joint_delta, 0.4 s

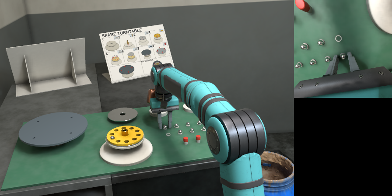R joints 5 16 82 0 82 5, 813 -71 27, 0 0 -100, 19 98 0, 30. Camera -316 416 701, 86 -31 -41, -37 -93 -5

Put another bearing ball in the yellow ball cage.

R499500496500504501470
